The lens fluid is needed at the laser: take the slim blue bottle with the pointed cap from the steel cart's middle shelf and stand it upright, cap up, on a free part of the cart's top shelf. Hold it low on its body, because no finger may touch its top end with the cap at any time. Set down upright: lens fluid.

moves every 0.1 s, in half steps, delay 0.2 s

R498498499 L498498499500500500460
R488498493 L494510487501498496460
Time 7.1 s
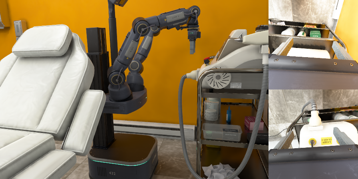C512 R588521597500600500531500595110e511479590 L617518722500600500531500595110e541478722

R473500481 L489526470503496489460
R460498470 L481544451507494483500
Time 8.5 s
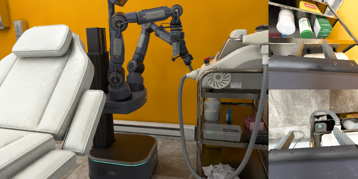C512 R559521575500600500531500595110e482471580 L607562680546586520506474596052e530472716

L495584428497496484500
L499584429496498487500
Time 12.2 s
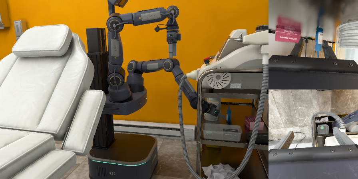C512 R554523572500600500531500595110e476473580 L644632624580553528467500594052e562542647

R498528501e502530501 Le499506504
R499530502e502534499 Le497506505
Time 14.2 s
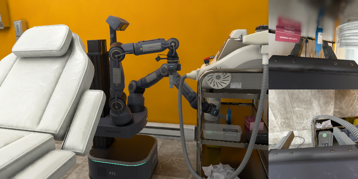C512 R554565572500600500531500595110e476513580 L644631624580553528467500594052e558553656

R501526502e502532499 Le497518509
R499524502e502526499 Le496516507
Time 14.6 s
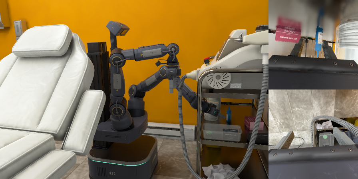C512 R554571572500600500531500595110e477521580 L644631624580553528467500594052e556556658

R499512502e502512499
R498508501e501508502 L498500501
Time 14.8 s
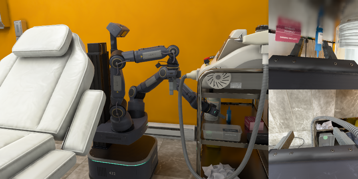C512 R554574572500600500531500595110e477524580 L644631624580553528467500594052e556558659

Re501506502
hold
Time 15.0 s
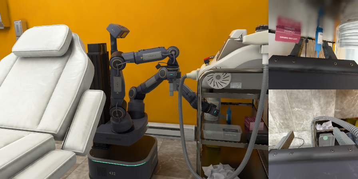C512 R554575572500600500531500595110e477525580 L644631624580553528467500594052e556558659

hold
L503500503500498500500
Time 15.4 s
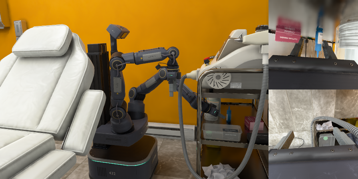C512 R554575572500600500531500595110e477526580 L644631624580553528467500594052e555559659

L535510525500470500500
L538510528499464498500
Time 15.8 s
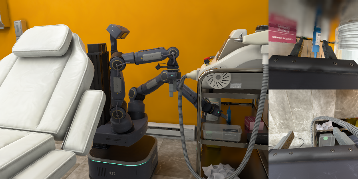C512 R554576572500600500531500595110e477526580 L649633627575553539455500589052e559566657

L545516537500478500500
L546518541500488500500
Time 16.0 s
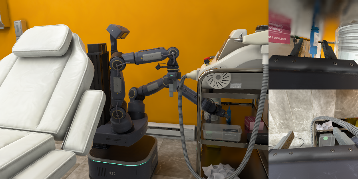C512 R554576572500600500531500595110e477526580 L653634630570553548443500582052e562574654

L540512536
L531510528
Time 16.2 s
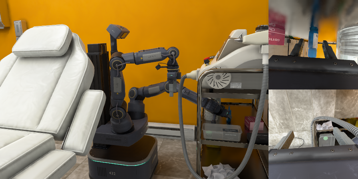C512 R554576572500600500531500595110e477526580 L657636634564553555435499576052e565583653

L517504516
hold
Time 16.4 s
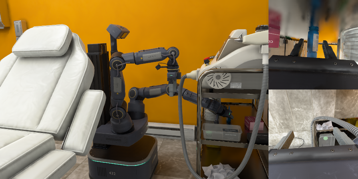C512 R554576572500600500531500595110e477526580 L662638638563554556434499575052e567588655

hold
hold
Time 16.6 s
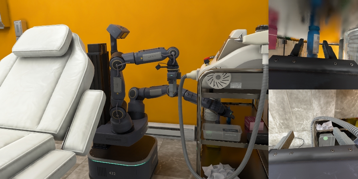C512 R554576572500600500531500595110e477526580 L664639639563553556434500575052e568589655

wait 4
L498500501499500498460
L498500501499500498460
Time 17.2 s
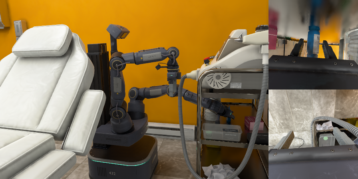C512 R554576572500600500531500595110e477526580 L664639639564553556434500575052e568589655

L498498501500500500460
hold
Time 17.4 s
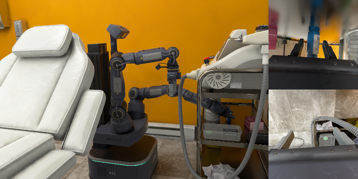C512 R554576572500600500531500595110e477526580 L664639639564553556434500575052e568589655

L499498502500500500462
hold
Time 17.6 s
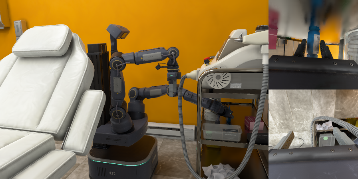C512 R554576572500600500531500595110e477526580 L664639639564553556434500575031e568589655

L492492494500504500500
L480480481500510500500
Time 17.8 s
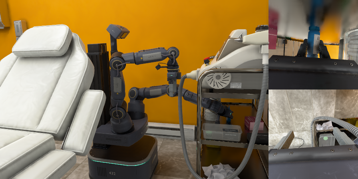C512 R554576572500600500531500595110e477526580 L664639639564553556434500575029e568589655

L467468468500520500500
L460470464500528500500
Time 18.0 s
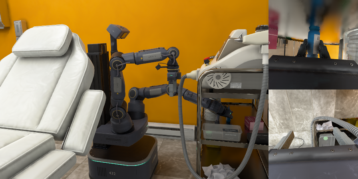C512 R554576572500600500531500595110e477526580 L663638638565553555436500577029e568588655

L455472463500534500500
L452478466498538501500e470414526
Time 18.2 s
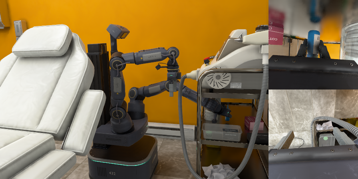C512 R554576572500600500531500595110e477526580 L659635635569553549442500582029e565580656

L447480470498538501500
L438480475500536500500
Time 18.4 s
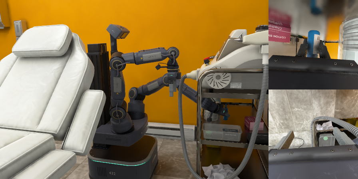C512 R554576572500600500531500595110e477526580 L655632631576552539454500589029e562570657

L422478484501534502500
L410474500501532502500
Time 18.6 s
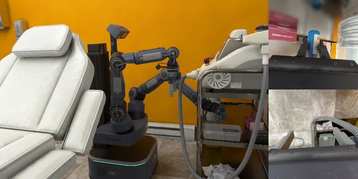C512 R554576572500600500531500595110e477526580 L649630627580552528467500594029e558561660

L404464514500526500500
L406454526500518500500
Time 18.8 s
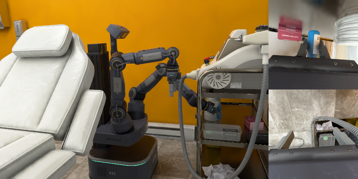C512 R554576572500600500531500595110e477526580 L640628626583553518479500598029e553553663

L415446536501512502500
L425438543501508502500
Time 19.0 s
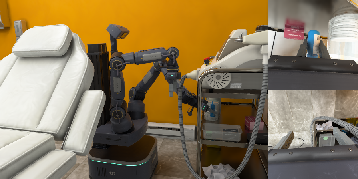C512 R554576572500600500531500595110e477526580 L630624628585552510488500599029e547544668

L435430547500506500500
L442420551500506500500
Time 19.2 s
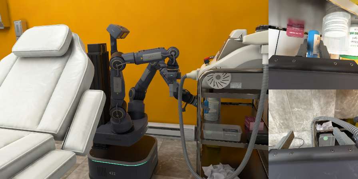C512 R554576572500600500531500595110e477526580 L621618631585553506493500600029e540536675

L454414549500508500500
L466410546500508500500
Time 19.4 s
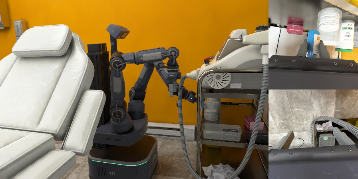C512 R554576572500600500531500595110e477526580 L614610636585553504496500600029e535530683

L475402543502508499500
L487396541502508499500
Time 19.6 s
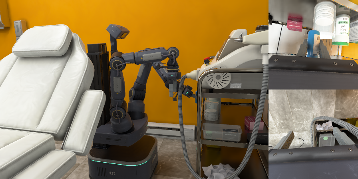C512 R554576572500600500531500595110e477526580 L610601641585553500499501600029e529526694

L497394539500508500500
L506396534500508500500
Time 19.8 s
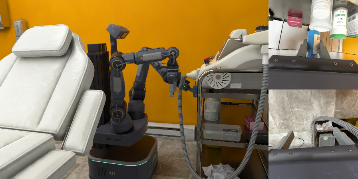C512 R554576572500600500531500595110e477526580 L607591646585553498502500600029e524524704

L518396532500508500500
L531402528500510500500
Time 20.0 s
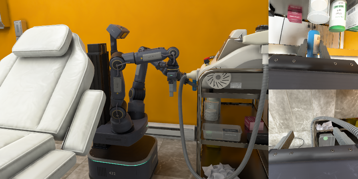C512 R554576572500600500531500595110e477526580 L607580649585553495506500600029e520523713

L551418524500510500500
L573438520500512500500
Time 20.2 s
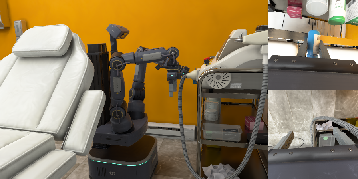C512 R554576572500600500531500595110e477526580 L610569653584553493509500600029e517524719

L589470513500512500500
L598496506501512498500
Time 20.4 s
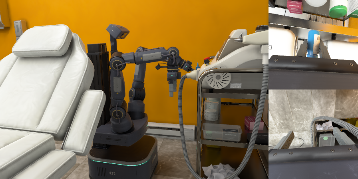C512 R554576572500600500531500595110e477526580 L616561655584554489513500599029e516524721

L586516501501512498500
L562528498499508498500
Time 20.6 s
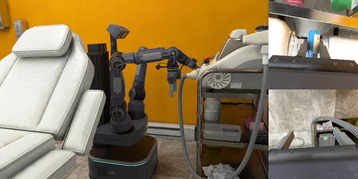C512 R554576572500600500531500595110e477526580 L626559656583554485517500599029e519524719

L535524498
L512512498
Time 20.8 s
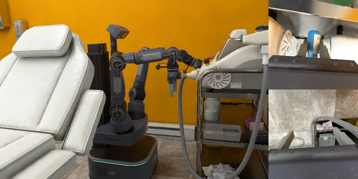C512 R554576572500600500531500595110e477526580 L635561656583553482521500598029e524525716

hold
L498500501
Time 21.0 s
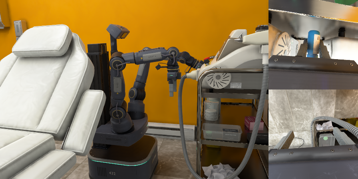C512 R554576572500600500531500595110e477526580 L638564656583553482522500598029e527525714

hold
hold
L498510499
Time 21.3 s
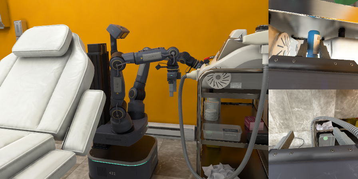C512 R554576572500600500531500595110e477526580 L638564656583553482522500598029e527525713

L498520499500502500500
L498522501
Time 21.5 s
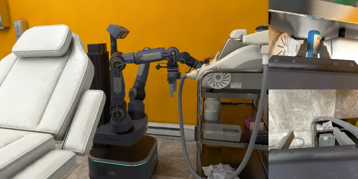C512 R554576572500600500531500595110e477526580 L638564656583553482522500598029e527525713

L499518502
L498512501
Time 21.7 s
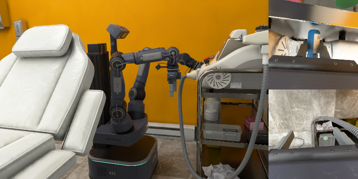C512 R554576572500600500531500595110e477526580 L638567656583553481522500597029e527525713

L498508501
hold
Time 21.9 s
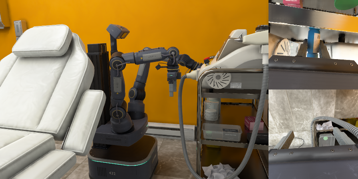C512 R554576572500600500531500595110e477526580 L638569656583553481523500597029e527525713

hold
hold
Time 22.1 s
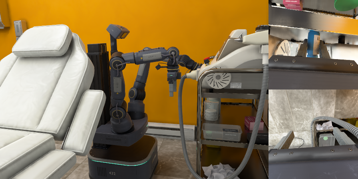C512 R554576572500600500531500595110e477526580 L638569656583553481522500597029e527525713

L498498501500500500527
hold
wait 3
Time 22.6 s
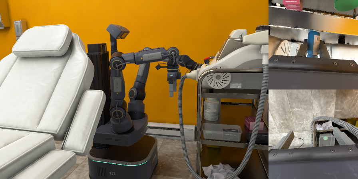C512 R554576572500600500531500595110e477526580 L638569656583553481522500597029e527525713

hold
hold
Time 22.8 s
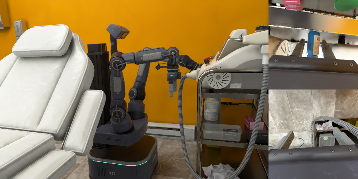C512 R554576572500600500531500595110e477526580 L638569656583553481522500597054e527525713

hold
L490492503
L473482506
L453470510
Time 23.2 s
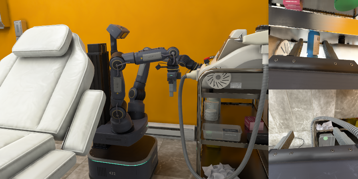C512 R554576572500600500531500595110e477526580 L638569656583553481522500597056e527525713

L439462514
L432456516
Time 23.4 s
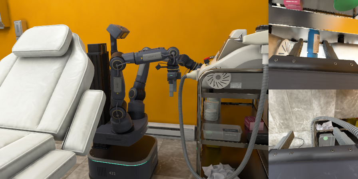C512 R554576572500600500531500595110e477526580 L635568656583553481522500597056e525525715

L432454516
L439460514
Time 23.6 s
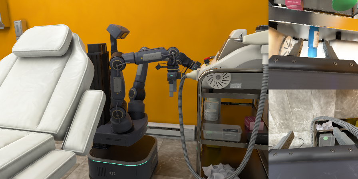C512 R554576572500600500531500595110e477526580 L629564657583553481523500597056e521524719

L451468511
L469480507
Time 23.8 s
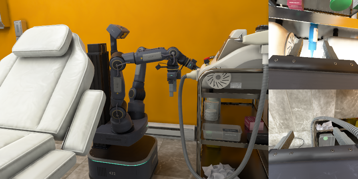C512 R554576572500600500531500595110e477526580 L622559659583553481523500597056e516525724

L487490504
hold
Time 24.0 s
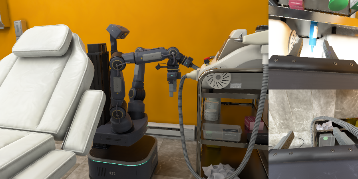C512 R554576572500600500531500595110e477526580 L617556660583553481523500597056e513525727

hold
hold
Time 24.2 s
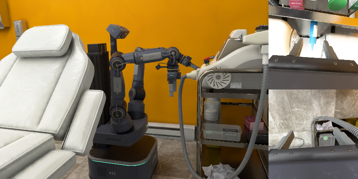C512 R554576572500600500531500595110e477526580 L615555661583553481523500597056e512525728

hold
hold
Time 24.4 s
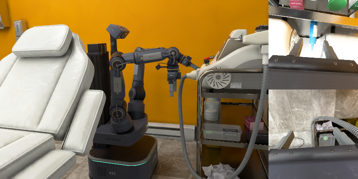C512 R554576572500600500531500595110e477526580 L615555661583553481522500597056e512525728

hold
hold
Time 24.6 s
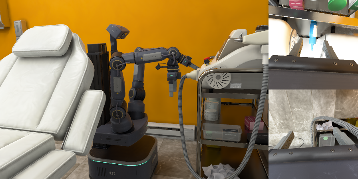C512 R554576572500600500531500595110e477526580 L615555661583553481522500597056e512525728

hold
hold
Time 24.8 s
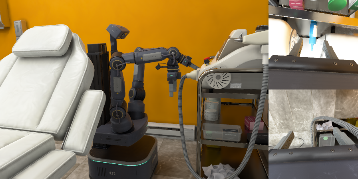C512 R554576572500600500531500595110e477526580 L615555661583553481522500597056e512525728

hold
hold
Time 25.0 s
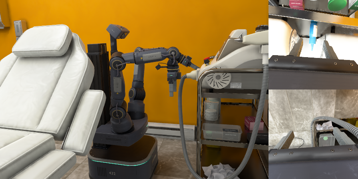C512 R554576572500600500531500595110e477526580 L615555661583553481522500597056e512525728

done
